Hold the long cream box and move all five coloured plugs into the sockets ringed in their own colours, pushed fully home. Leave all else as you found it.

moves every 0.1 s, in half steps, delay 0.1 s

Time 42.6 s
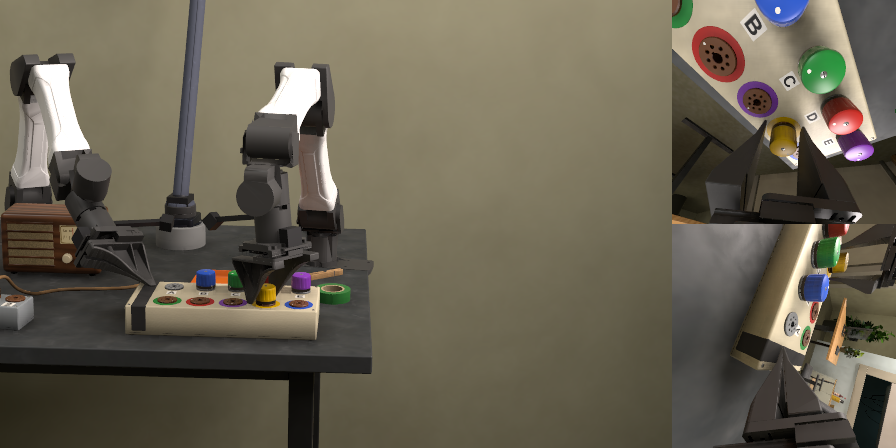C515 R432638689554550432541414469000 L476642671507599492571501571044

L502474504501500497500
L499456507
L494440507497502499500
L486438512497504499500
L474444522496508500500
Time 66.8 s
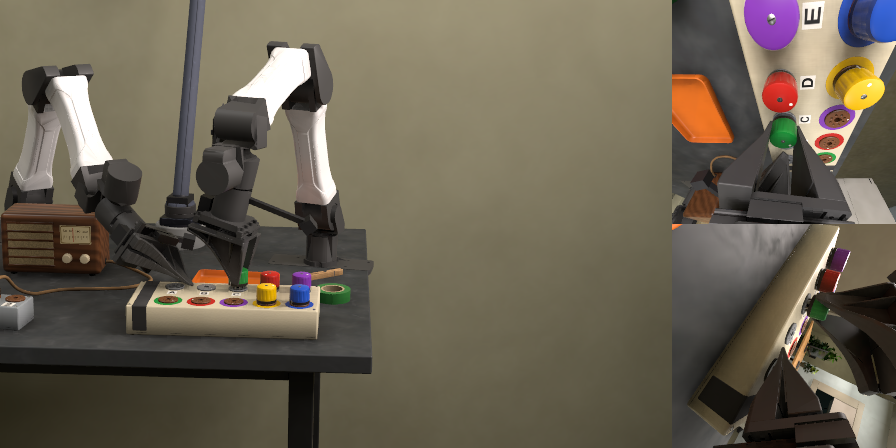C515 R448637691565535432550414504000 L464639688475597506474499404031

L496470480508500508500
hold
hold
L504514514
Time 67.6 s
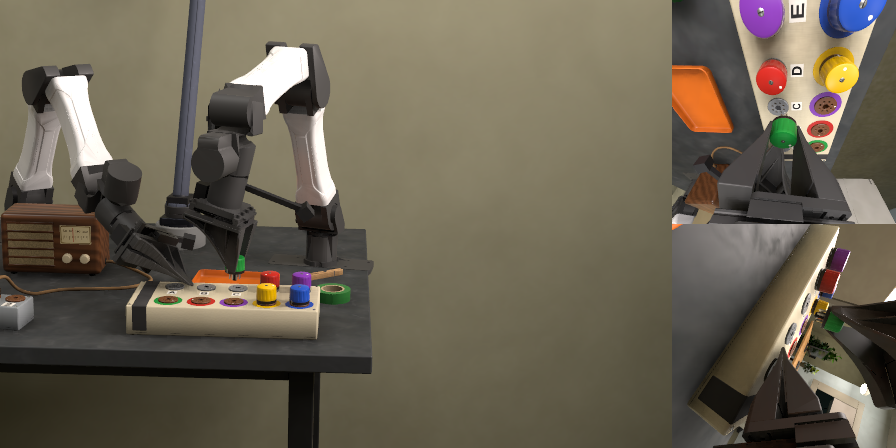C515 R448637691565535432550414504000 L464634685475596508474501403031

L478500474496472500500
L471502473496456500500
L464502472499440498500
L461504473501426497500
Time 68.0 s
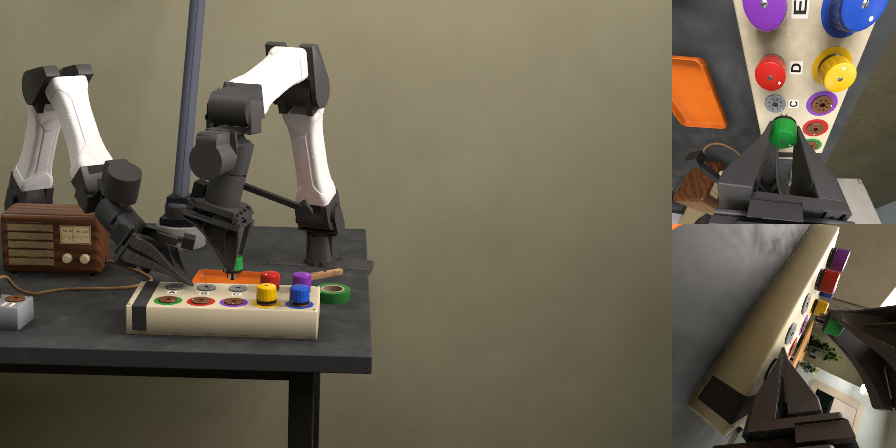C515 R448637691565535432550414504000 L462633684474596504482500402031

L458504472503414497500
L455506471503408497500
L454508474503406497500
L453508476505404496500
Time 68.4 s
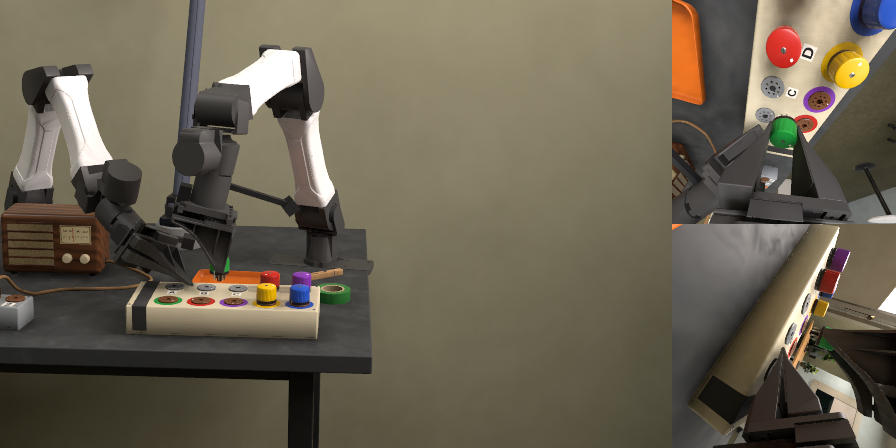C515 R448637691565535432550414504000 L457633681475597497514501401031

L454506478507404495500
L454504478507404495500
L457504479507404495500
L459504485508406492500
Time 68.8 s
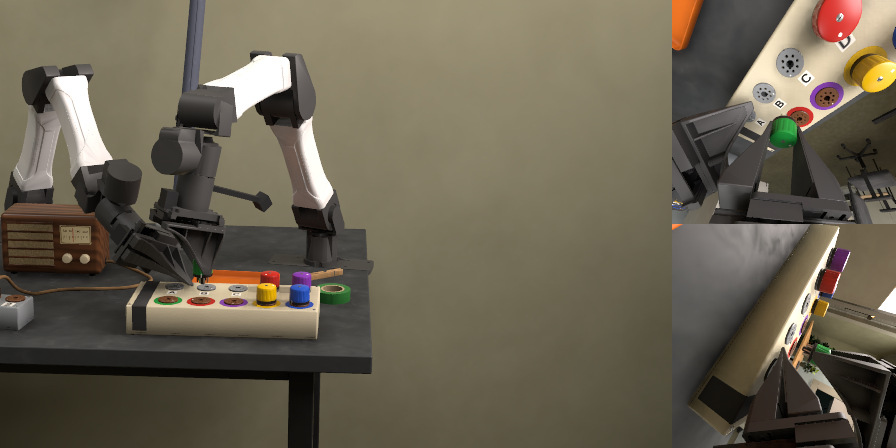C515 R448637691565535432550414504000 L450633678478597490552503415031

L462504488510408492500
L462508488508412492500
L464512487508418494500
L468516492507430495500
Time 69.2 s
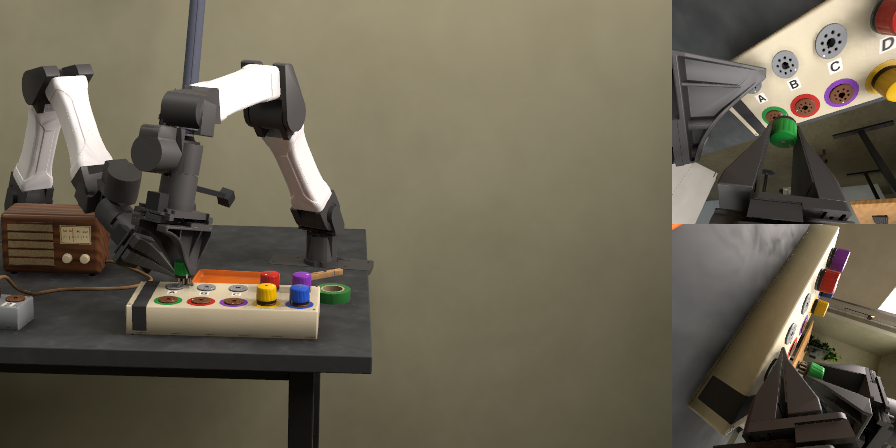C515 R448637691565535432550414504000 L444632674484597483581503441031

L475518491505444496500
L482524494505458496500
L488528496
L493526499503482497500
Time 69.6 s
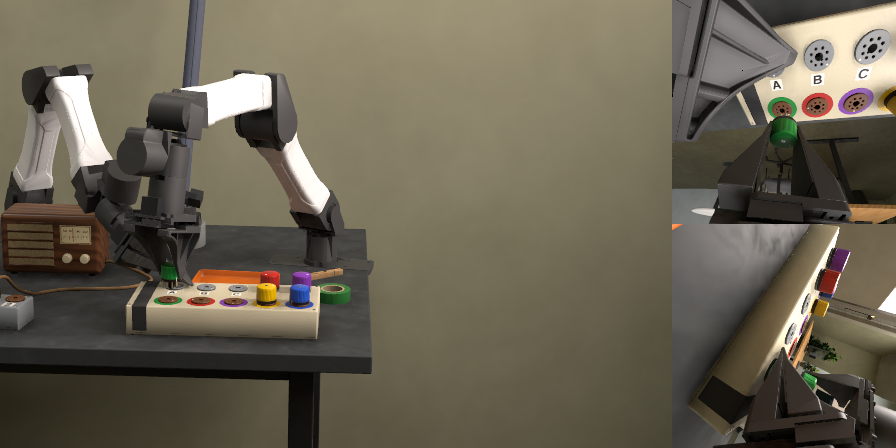C515 R448637691565535432550414504000 L440634671489597481594504466031

L496522500
hold
hold
L492512497500496500500
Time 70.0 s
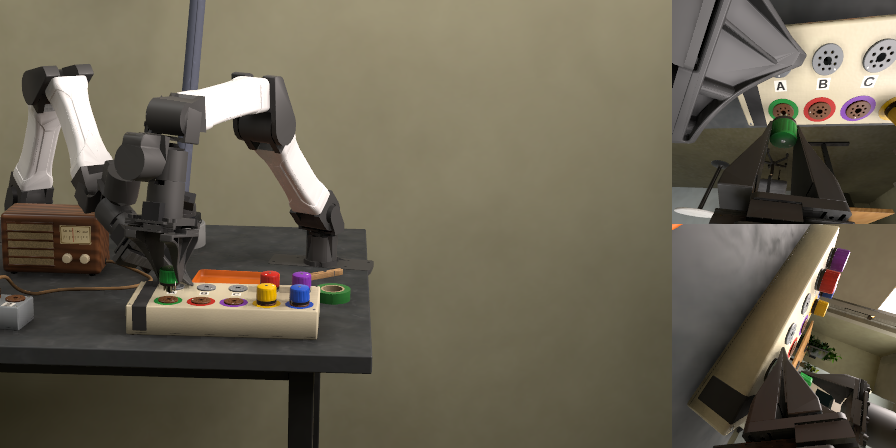C515 R448637691565535432550414504000 L439635671490598481596504472031

L488506496497496503500
L485510495
L485516495497494503500
L487518499499496503500
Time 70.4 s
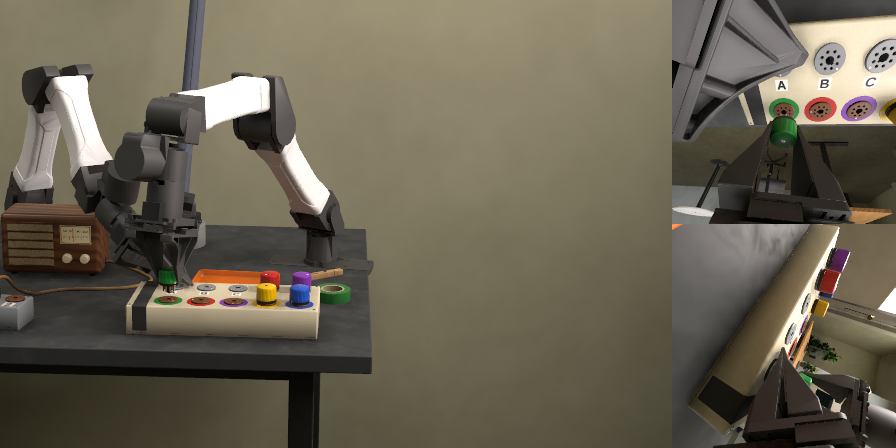C515 R448637691565535432550414504000 L439635671490598480596504473031

L490518502501496502500
L493520505502498499500
L496526506506498498500
L500542511508498494500
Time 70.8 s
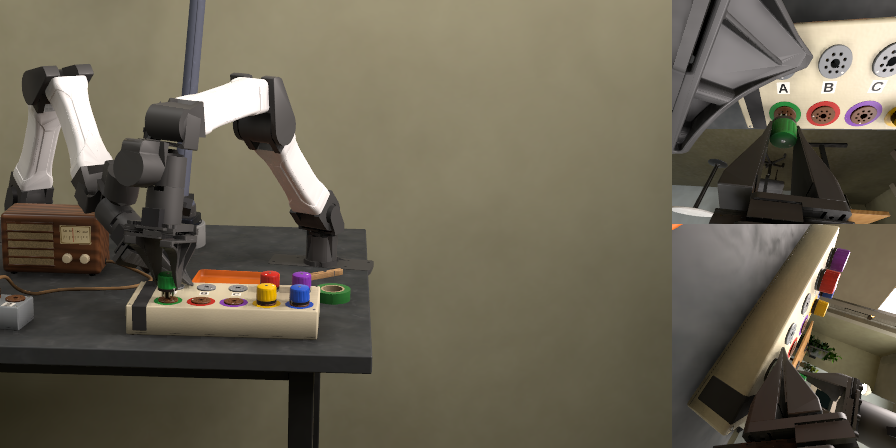C515 R448637691565535432550414504000 L438637671490598481597505475031

L504560514514498492500
L506564515
hold
L504556516514500492500
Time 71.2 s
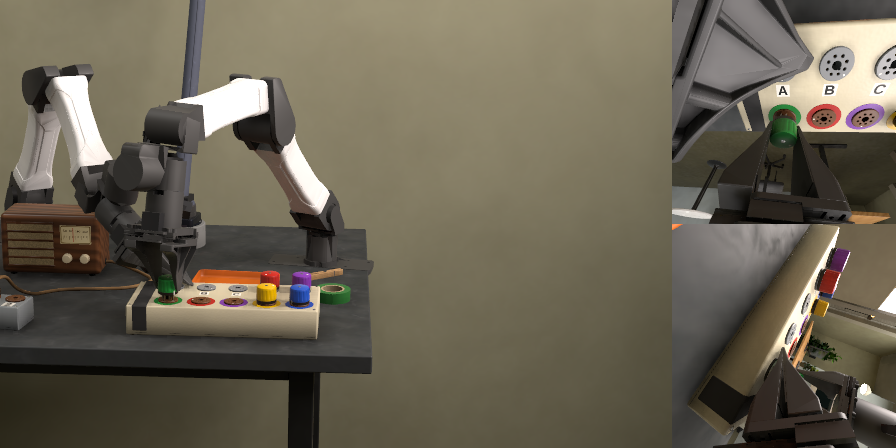C515 R448637691565535432550414504000 L439639671491598481597504475031

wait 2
L514586524520500485500
L523618534526502480500
L533648549537502474500
L542672565545502468500
L551690576552500463500
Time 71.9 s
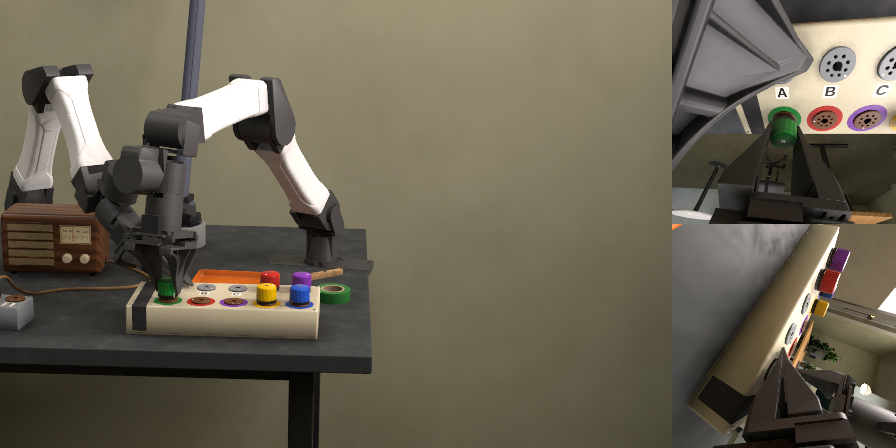C515 R448637691565535432550414504000 L439640671491598482596504474031

L561706589558500458500
L565712594560500458500
L567714598562500457500
L560684588556500462500
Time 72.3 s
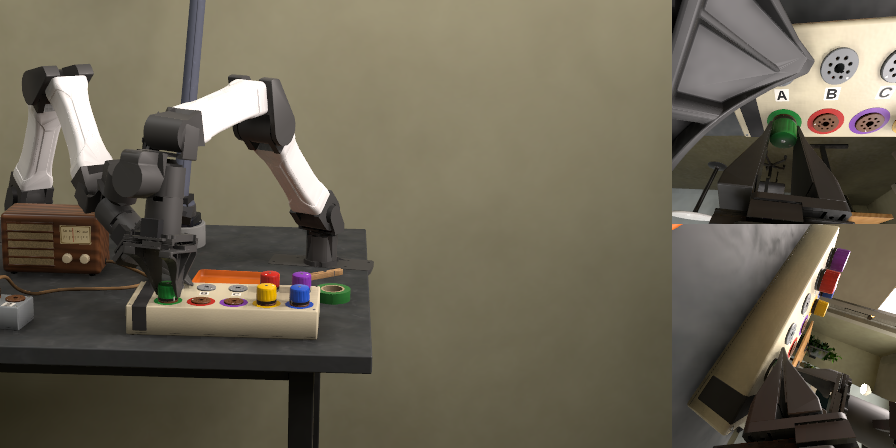C515 R448637691565535432550414504000 L439644672493598483596503473031

L548658573547500467500
L530612552532500478500
L512560530517500489500
L497512514502500499500
L488474503492500506500
L488470503492500508500
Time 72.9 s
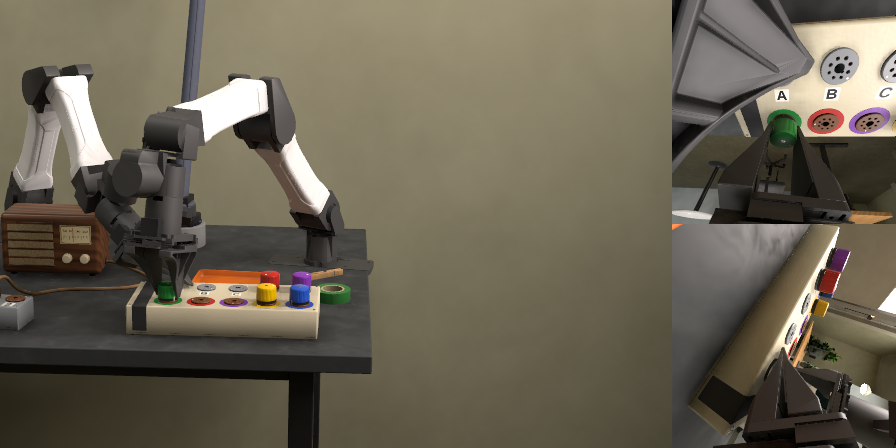C515 R448637691565535432550414504000 L439642671491598481596503473031

L488470503492500506500
hold
hold
L488474503493500505514
hold
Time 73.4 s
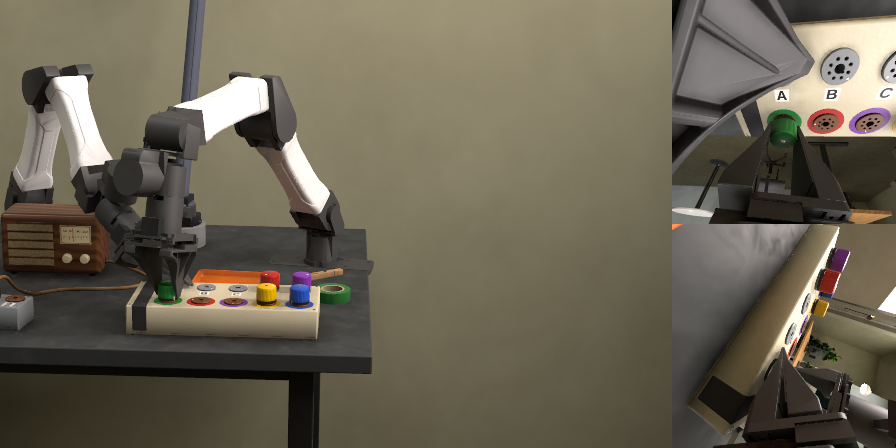C515 R448637691565535432550414504000 L438641671490597479596504473031

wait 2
L493478503495498504500
L499488507500498500500
L507494512506498498500
L511476511503496497500
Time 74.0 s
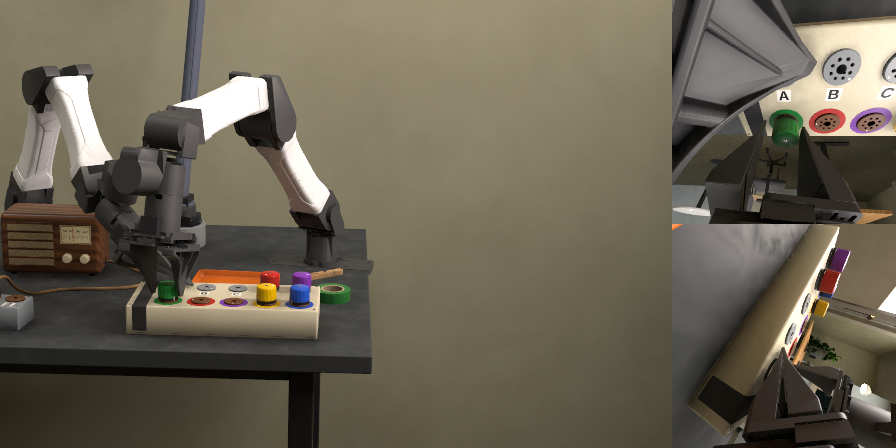C515 R448637691565535432550414504000 L438640671490597479596504473045

L516456506501492497500
L522438502498486501500
L530430500494476502500
L552440506493460505500
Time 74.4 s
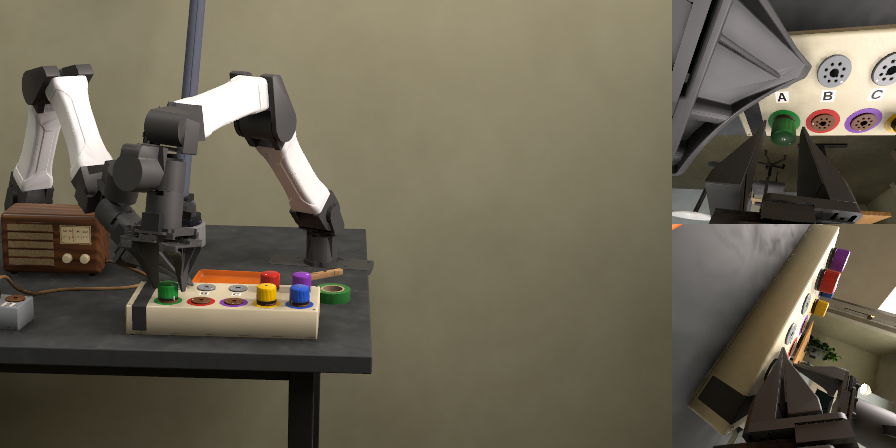C515 R448637691565535432550414504000 L439638672491598481597503474045

L580448514495444504500
L603460529497432503500
L614472535499426503500
L615484537501424502500
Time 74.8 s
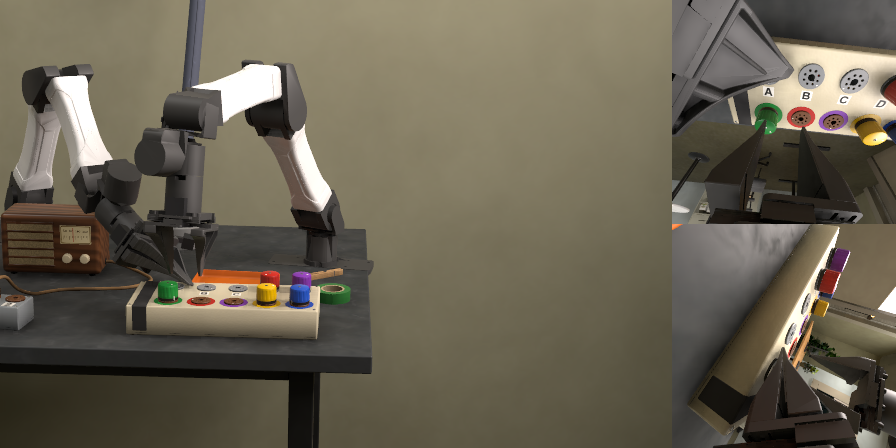C515 R448637691565535432550414504000 L448633675494598480600505493045

L611490538501424502500
L609492537501428502500
L602494538500432500500
L586494529498444501500
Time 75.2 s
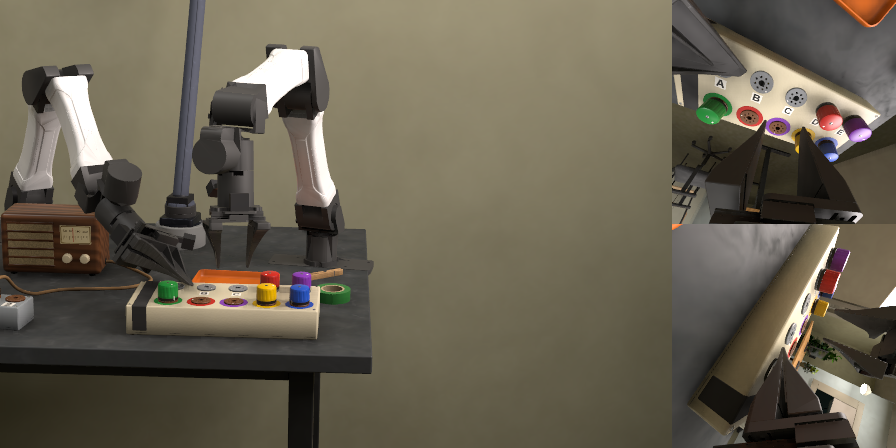C515 R448637691565535432550414504000 L466632682501599484596503527045

L565496521497456499500
L538496508
L520496500494482500500
hold
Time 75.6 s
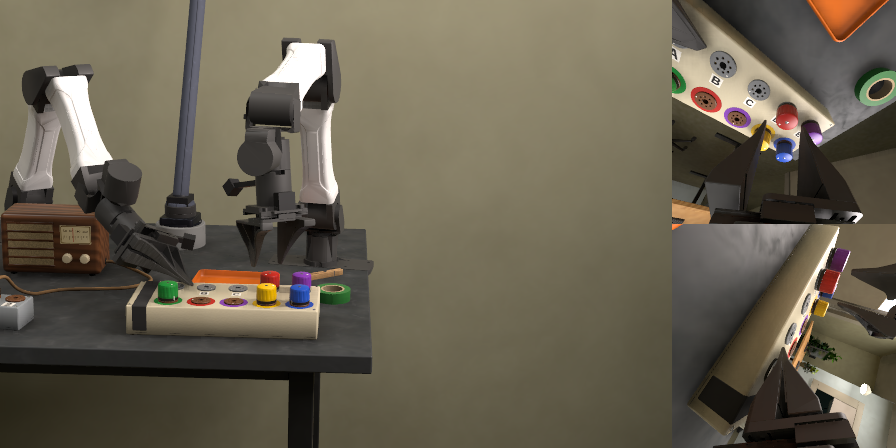C515 R448637691565535432550414504000 L477632687505599487587502549045

hold
hold
L502498488
L503508486494498500500
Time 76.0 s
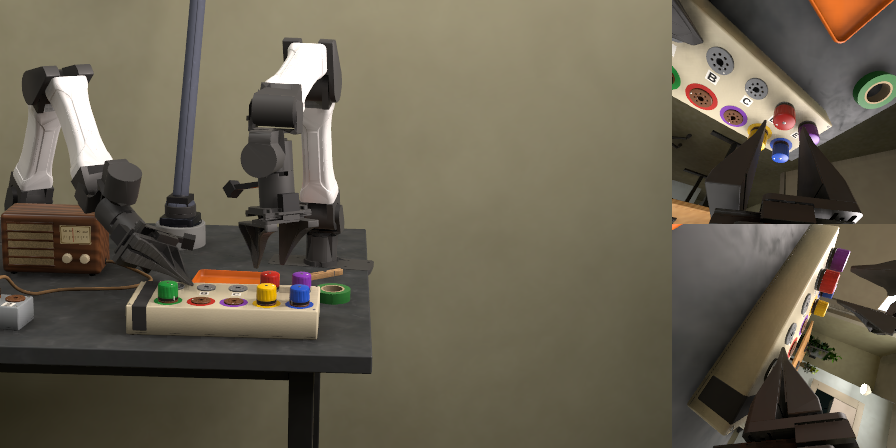C515 R448637691565535432550414504000 L478633687505599487586502551045

L503518486492498501500
L504530488
L505538491
L506538493
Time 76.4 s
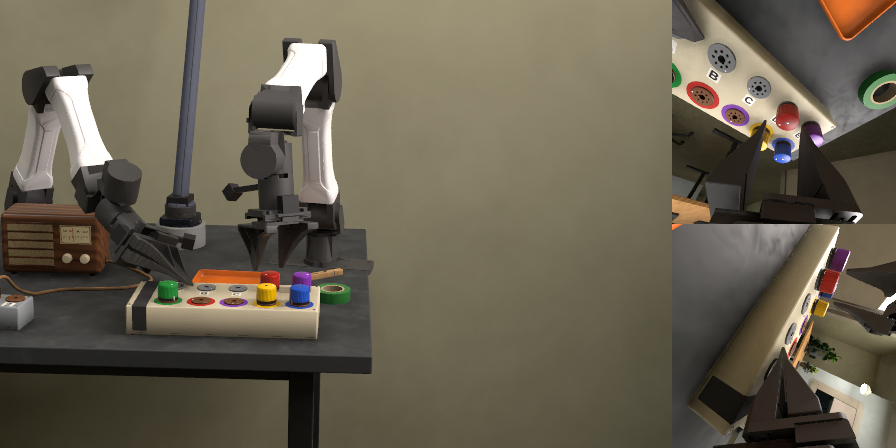C515 R448637691565535432550414504000 L477635686505599485586503551045

L506534493496498502500
L507528495498498501500
L507520497
L505514496
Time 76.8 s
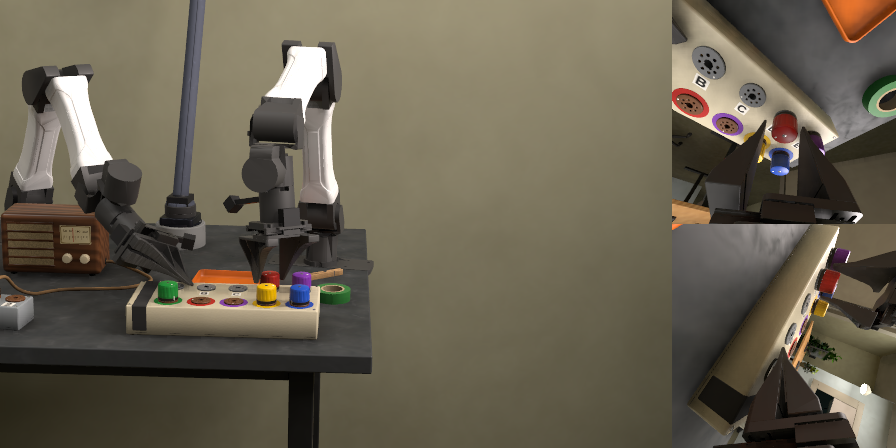C515 R448637691565535432550414504000 L478640687505599485586503551045

hold
hold
hold
L504508498500500500476
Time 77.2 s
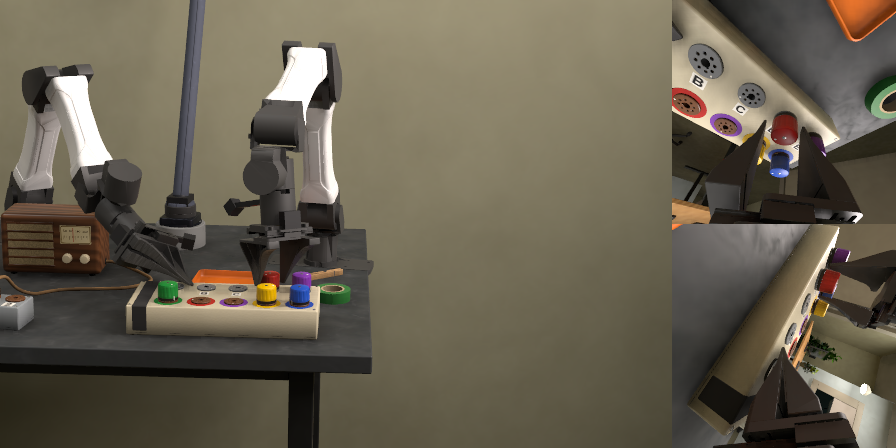C515 R448637691565535432550414504000 L478640686505599485586504552045

hold
hold
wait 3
L497488493491500504500
L493472488482500508500
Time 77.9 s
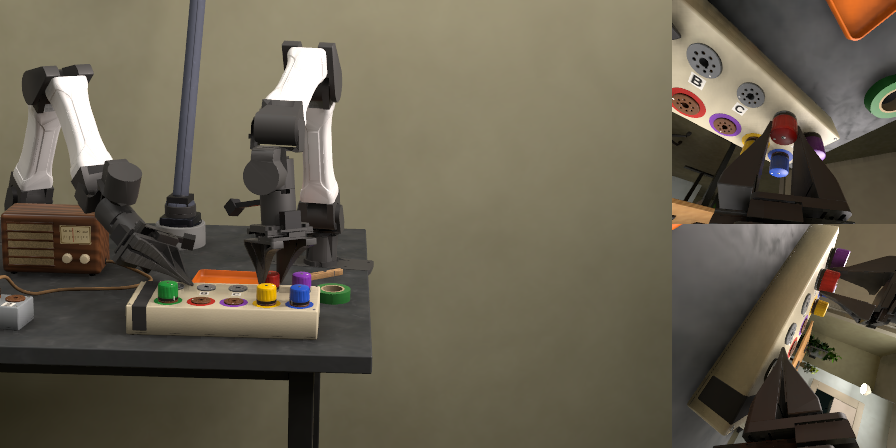C515 R448637691565535432550414504000 L478640686505599485586504551031

L493464483484500513500
L492460482488502518500
L490464480498502512500
L488468481503500501500
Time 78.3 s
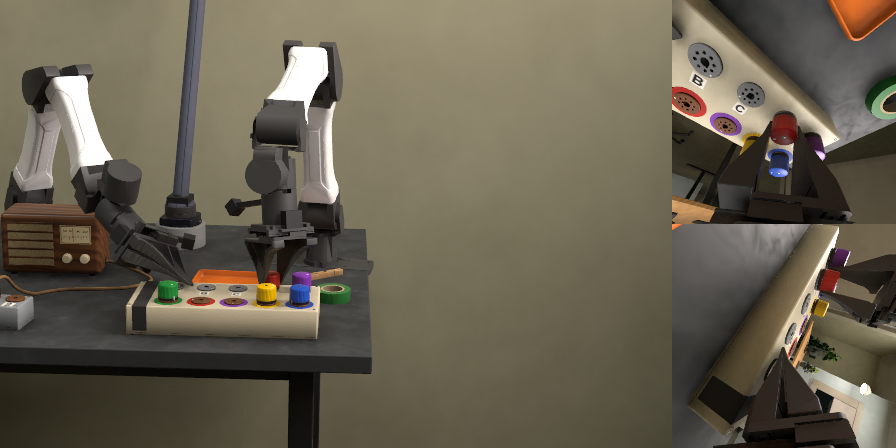C515 R448637691565535432550414504000 L478640686503599484585506551031

L484466483496500491500
L482460484482498488500
L489456483469498498500
L494452481465498510500
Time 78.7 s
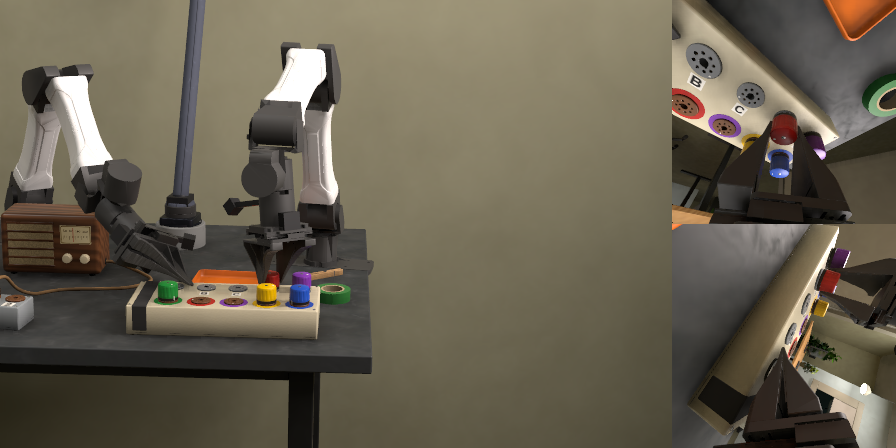C515 R448637691565535432550414504000 L478640686507599487586501551031

L499454481474500522500
L500460480488500524500
L494464481502502514500
L490468482507502501500
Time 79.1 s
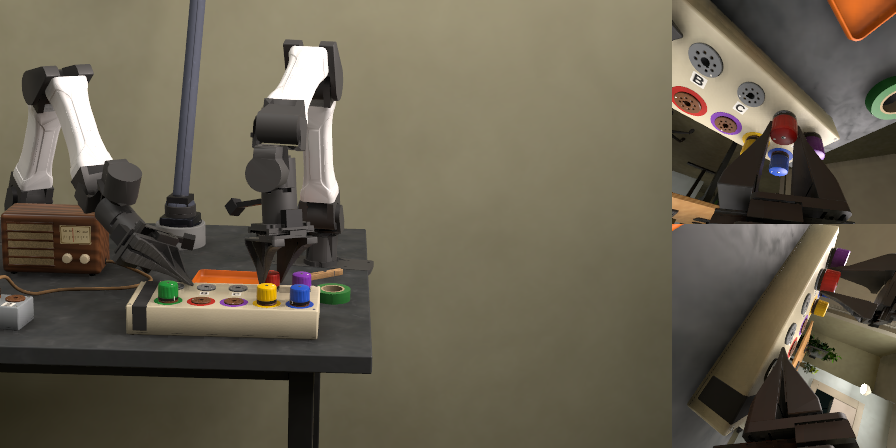C515 R448637691565535432550414504000 L478640686502598483585507552031

L486466482498500490500
L484462483482500488500
L490456482468498496500
L494452481464498508500
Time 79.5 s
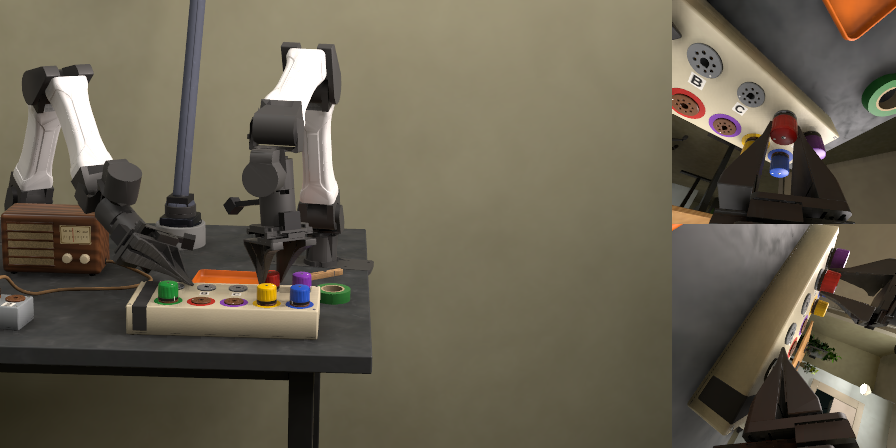C515 R448637691565535432550414504000 L478640686506599487586501551031

L496456480474500520500
L498462479488500522500
L492466482502502514500
L489470483505502502500
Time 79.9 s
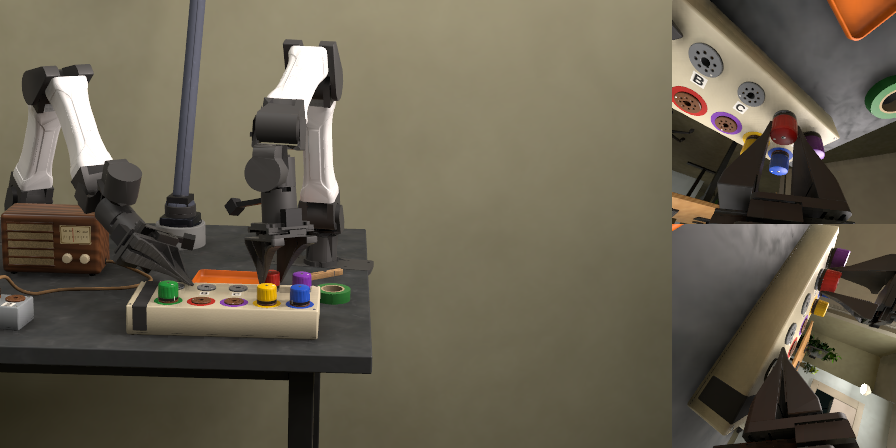C515 R448637691565535432550414504000 L478640686503598482585507552031

L486468482497500493500
L484462483483500490500
L489456483471498497500
L492452482465500510500
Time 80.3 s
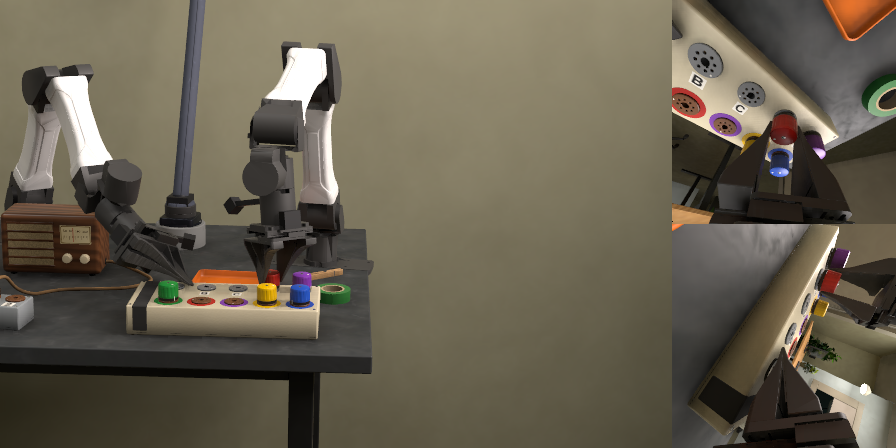C515 R448637691565535432550414504000 L478640686506599486586502551031

L496454480474500520500
L497460477488500522500
L493466479502502514500
L490470480507502501500
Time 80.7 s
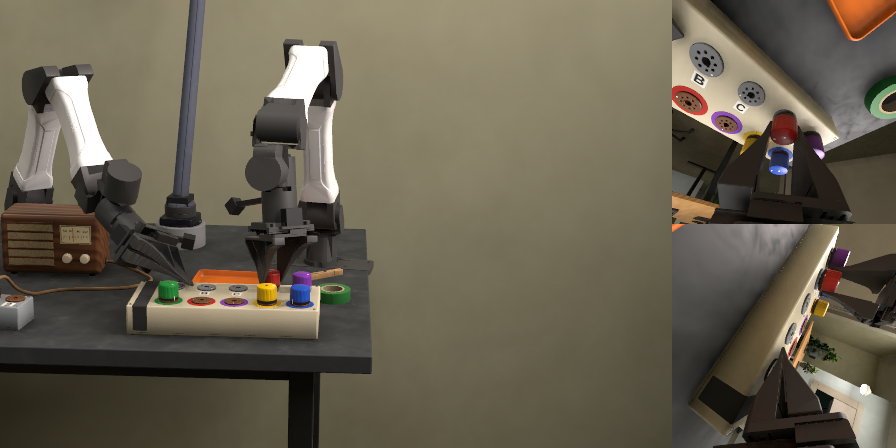C515 R448637691565535432550414504000 L478639687503598482585507552031

L485466480497500493500
L482462482482500488500
L488456481469498498500
L490454480464500508500
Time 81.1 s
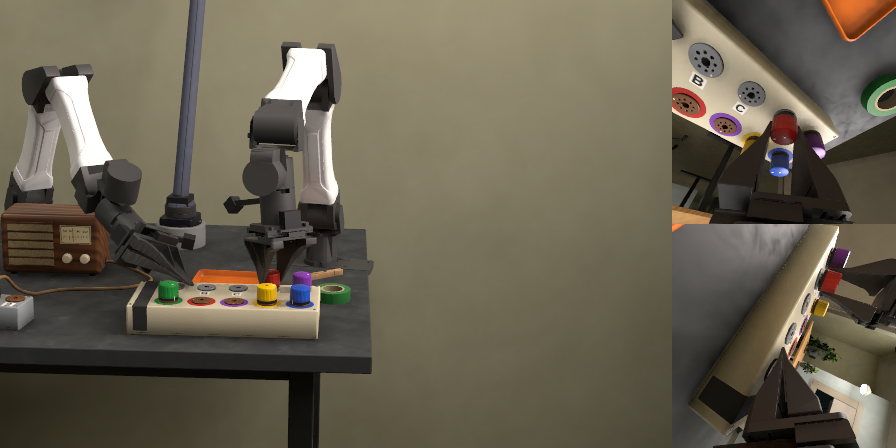C515 R448637691565535432550414504000 L478639687506599487586501551031

L495456478474500520500
L497460477488502522500
L493464479500502515500
L490468480505502502500
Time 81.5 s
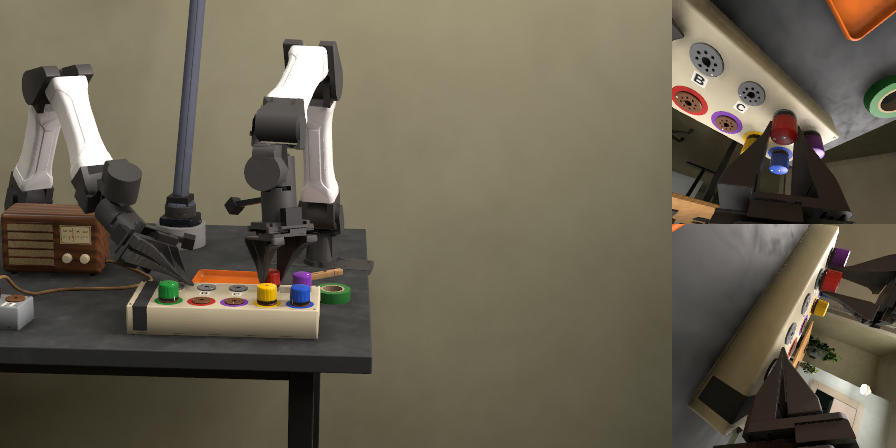C515 R448637691565535432550414504000 L478639687503598483585506552031

L486464482497500493500
L484460483483500490500
L490454482469498498500
L494452481465500510500
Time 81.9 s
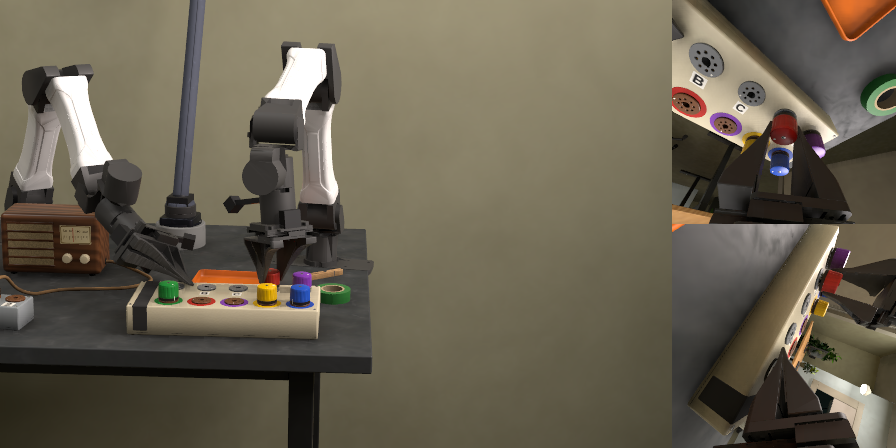C515 R448637691565535432550414504000 L478639687506599487586501551031

L498454479474500520500
L500458478487502525500
L495460478492504523500
hold
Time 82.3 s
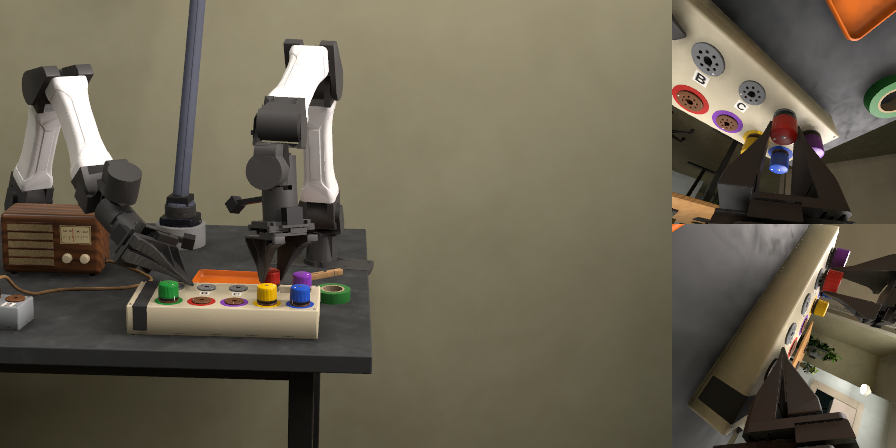C515 R448637691565535432550414504000 L478639687502598483585507552031

L494462481
L494462481490502508500
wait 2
L492466482497502499500
L489468483502502490500
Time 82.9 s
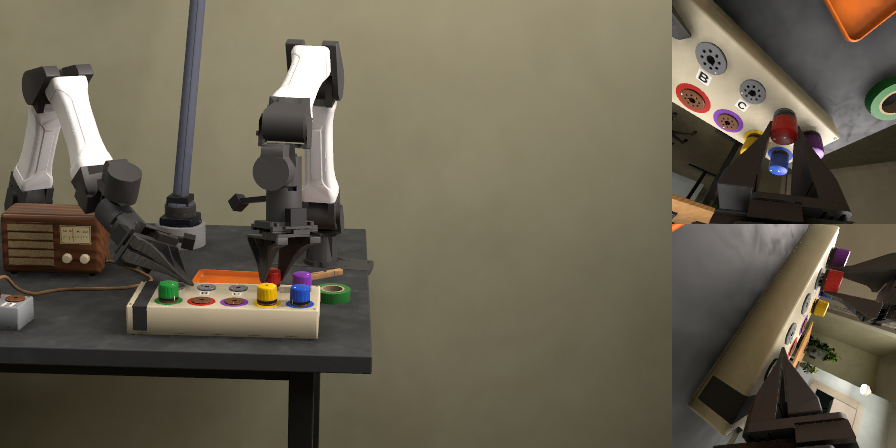C515 R448637691565535432550414504000 L478639687499599483585509552031

L486464482496500484500
L488458481482498484500
L492454482470498495500
L494450481463500509500
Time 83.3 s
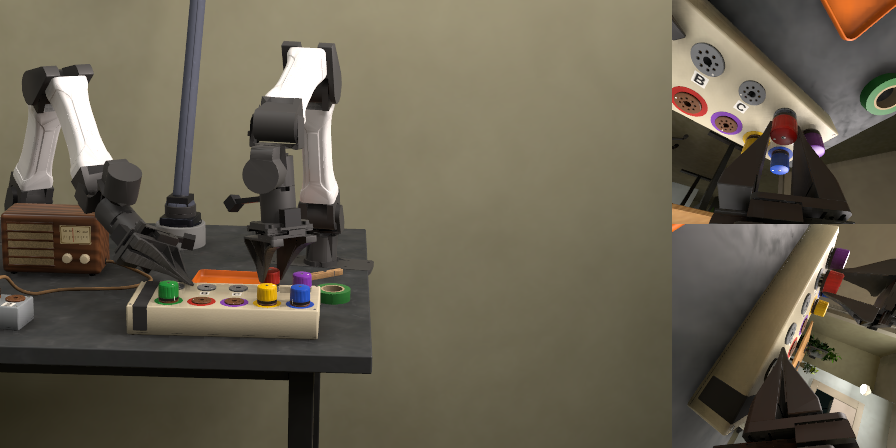C515 R448637691565535432550414504000 L478639687506599487586501551031

L496448480
L495450478469500513500
L491452478
hold
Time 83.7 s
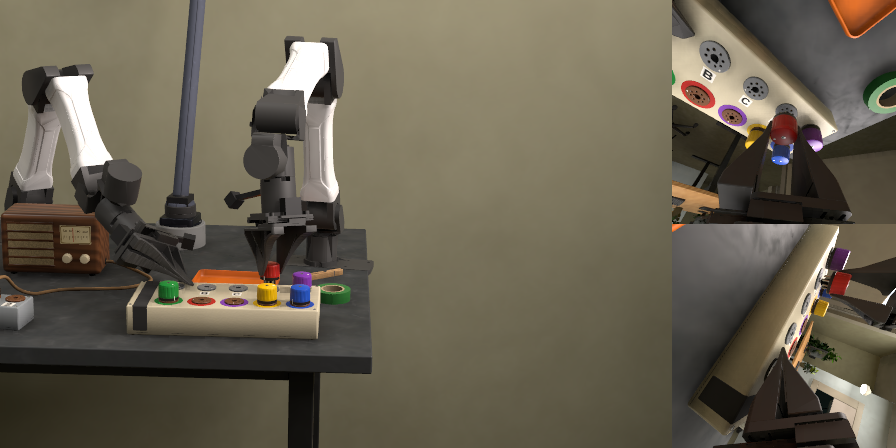C515 R448637691565535432550414504000 L478635686504597476585509551031

L495488489492502506500
L498500501503502501500
L498508510510506498500
L493508509514512496500
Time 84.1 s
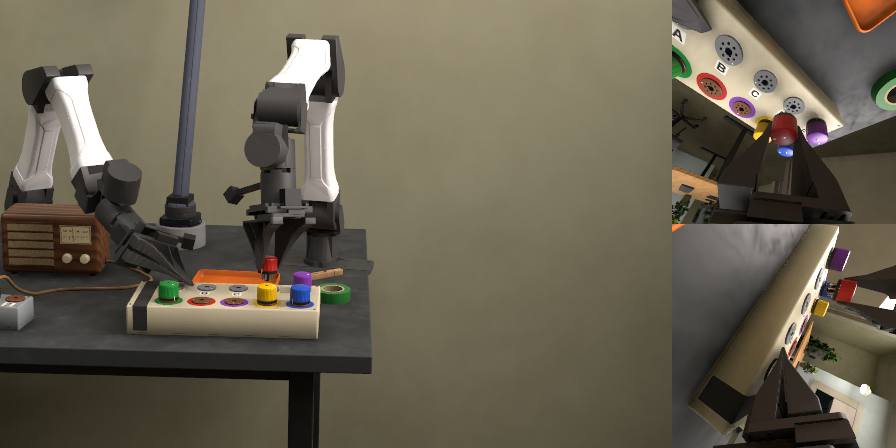C515 R448637691565535432550414504000 L477633685503596473585512551031

L485504506514524496500
L471500497512540497500
L454494489508558499500
L440494482509574501500
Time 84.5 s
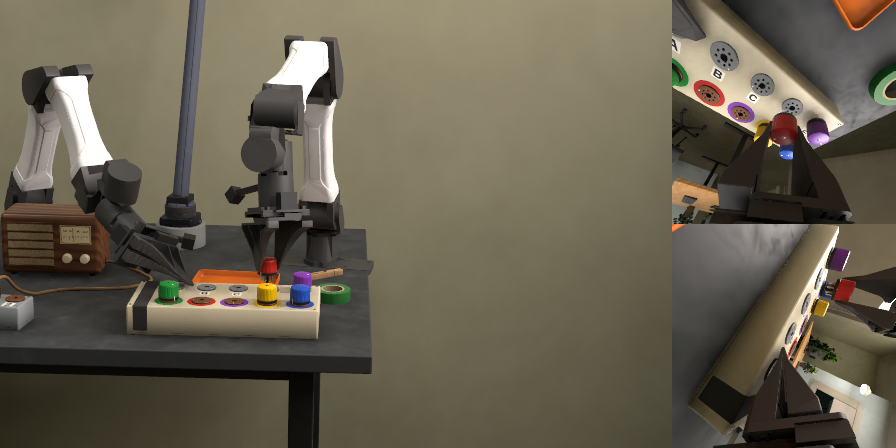C515 R448637691565535432550414504000 L476634685503597477590508544031

L434498476509582501500
L433502474511586500500
L432504476510588498500
L432506478512588497500
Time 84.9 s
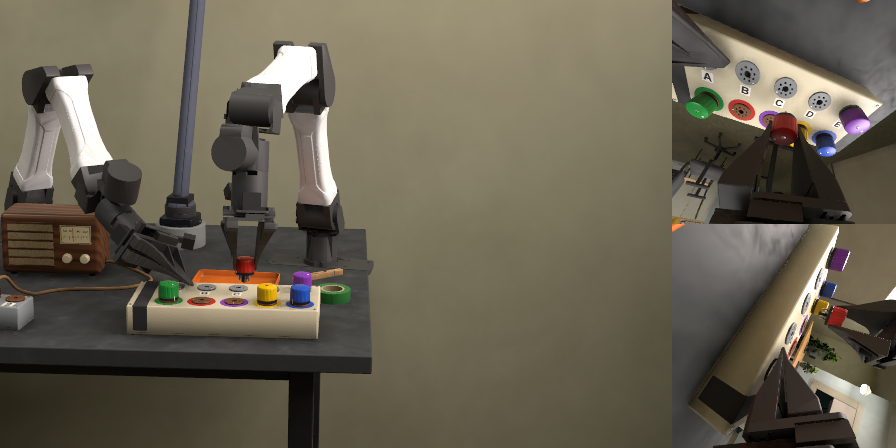C515 R448637691565535432550414504000 L466632679495598479599507511031

L433504480512586497500
L436506477510582498500
L440510475510574498500
L453516481508562499500
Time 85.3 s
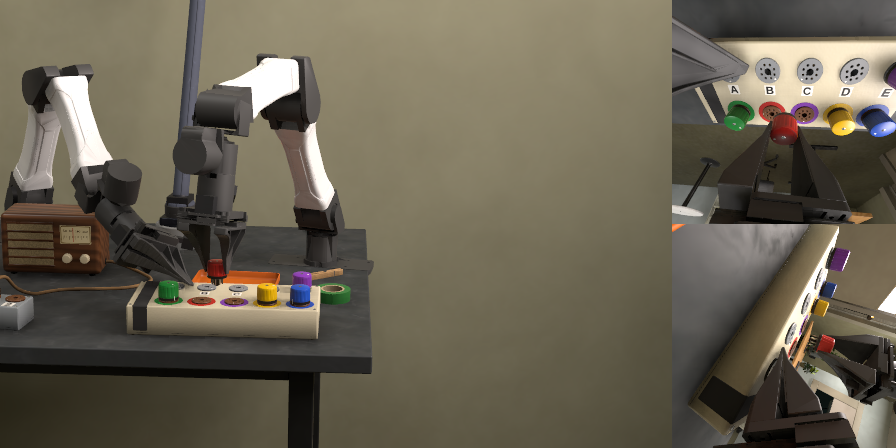C515 R448637691565535432550414504000 L456632673489598482596506474031

L464522487508548499500
L482526499507534497500
L493528503
hold
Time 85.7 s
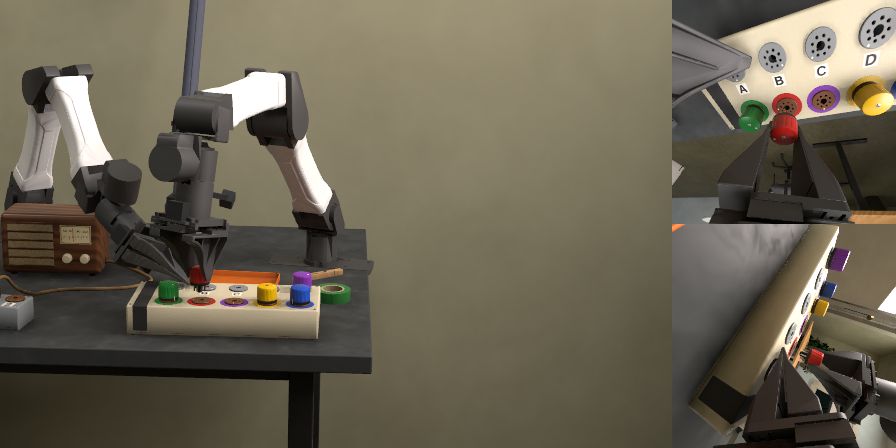C515 R448637691565535432550414504000 L451634670486598486589506454031

L495518504
L495518504504506500500
hold
hold
L493512503501502502500
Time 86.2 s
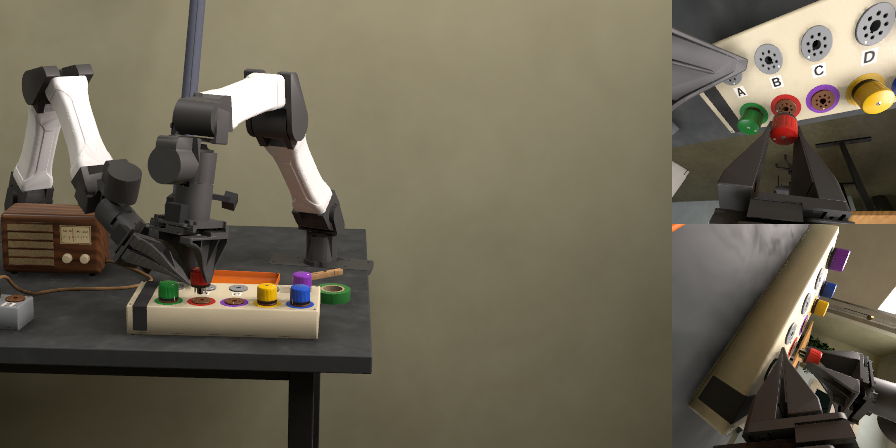C515 R448637691565535432550414504000 L451634670486598486588505452031

L493510499498502501500
L494512500498500501500
L493514499498500501500
L494514500500500500500
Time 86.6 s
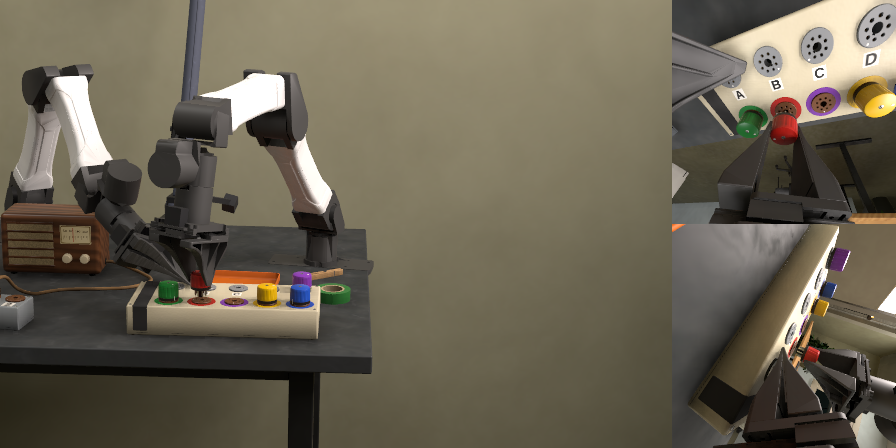C515 R448637691565535432550414504000 L451636670487598487588505452031

L494512502
L495514504502502499500
L497524508504502498500
L500538511509502496500
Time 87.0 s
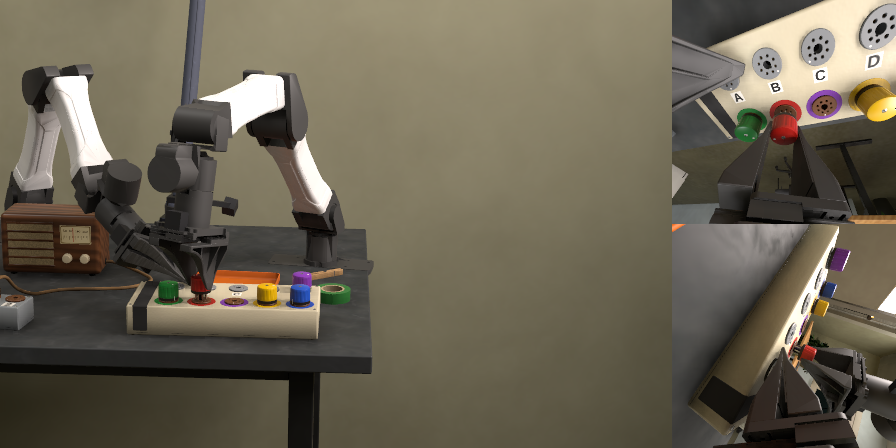C515 R448637691565535432550414504000 L451637670487598487588505452031

L502550516512502493500
L502548516
hold
L502546516
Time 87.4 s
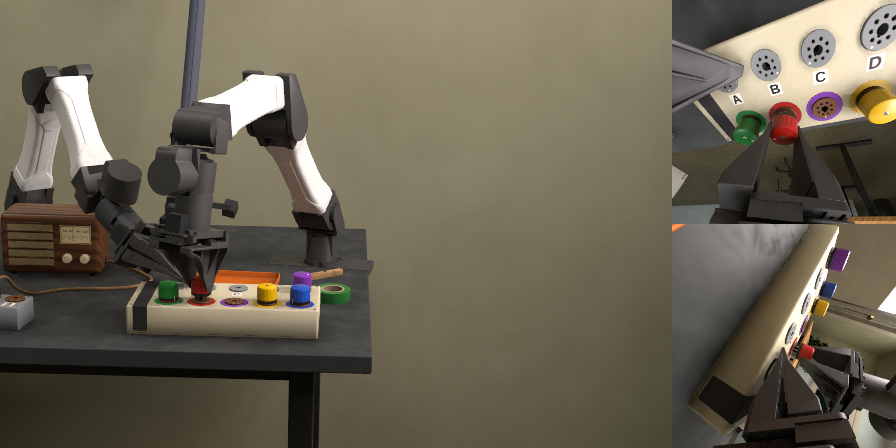C515 R448637691565535432550414504000 L451638670487598488587505452031

hold
L505548517514500492500
L513574521518500490500
L520604528523498488500
L530630540532498482500
L535650553539498479500
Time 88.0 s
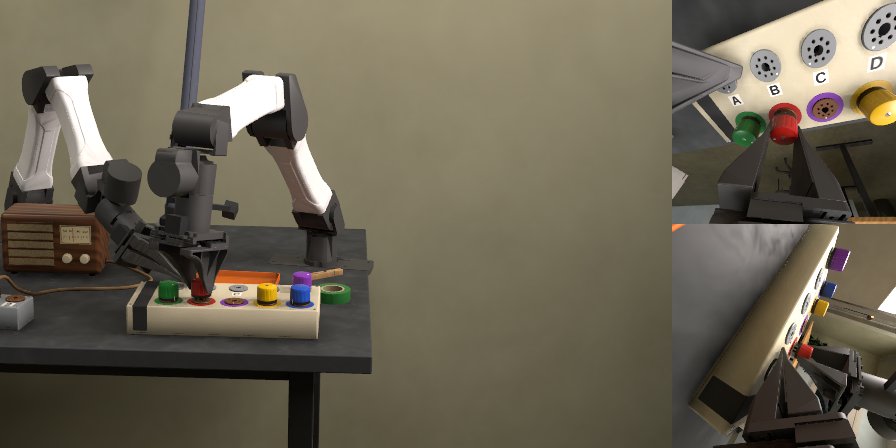C515 R448637691565535432550414504000 L451639670488598488587505452031

L538670564548500474500
L540686576553500471500
L543694582557500470500
L544698586559500469500
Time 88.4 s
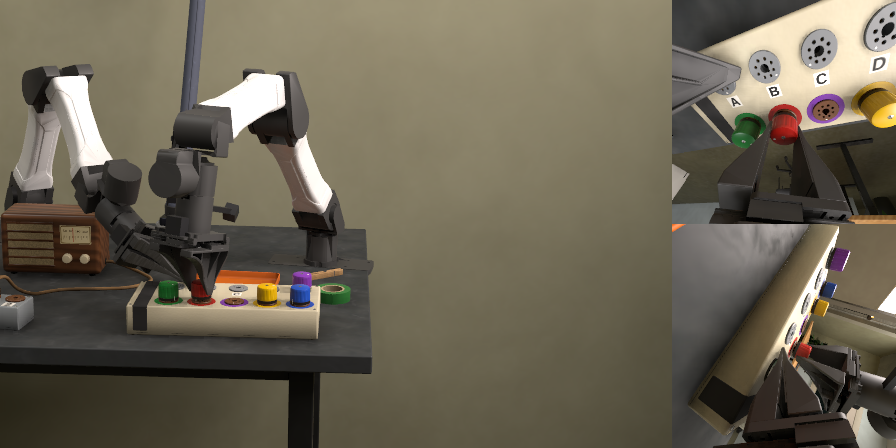C515 R448637691565535432550414504000 L452641671488598488588505452031

L539676577553500471500
L531648563545500477500
L523600540531498485500
L513548516515498494500
L503502501503498501500
L493472494493498505500
L492466492492498506500
hold
L495468493492498506500
L495470493
hold
L495470493492498506514
hold
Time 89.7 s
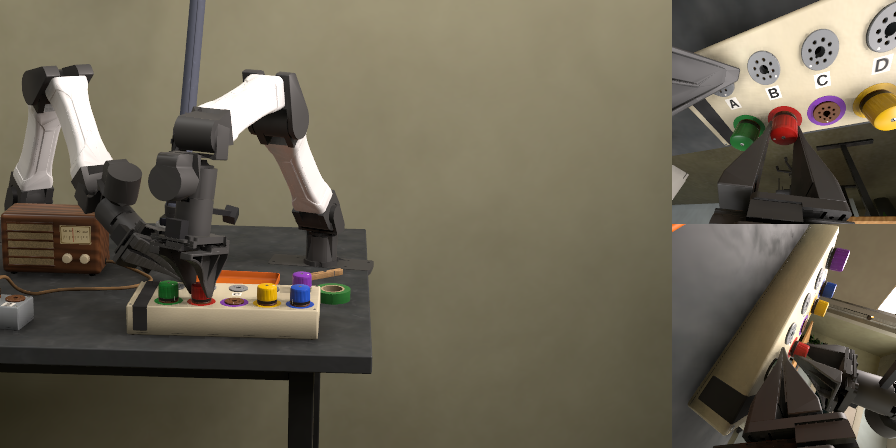C515 R448637691565535432550414504000 L452640670487598487588505452031

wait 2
L496474495493498505500
L499482503499500503500
L504486509504500498500
L508472508504498498500
